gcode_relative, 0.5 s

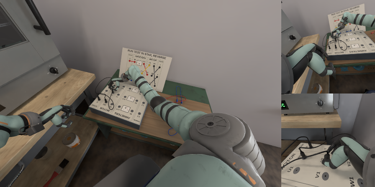R 606 -181 114, -34 63 -69, 90 44 -4, 2, tips 14 29 90, 15 49 92, 6 37 62. L 430 47 225, -20 -43 -88, -91 42 0, 11, tips 14 -22 90, 14 -57 92, 6 -36 62. Base. Head -36 41. Camera 143 -49 612, 50 -44 -75, -57 -81 9

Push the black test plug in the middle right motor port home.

T1 G91 G1 X-0.9 Y0.1 Z-5.9 A0.0 B0.0 C0.0 S0.0
T1 M100 (thumb) 1.6 9.9 -5.3
T1 M100 (index) 2.4 -11.7 -7.0
T1 M100 (middle) 0.0 0.7 -1.9
T2 G91 G1 X0.0 Y0.0 Z0.0 A0.0 B0.0 C0.0 S11.3
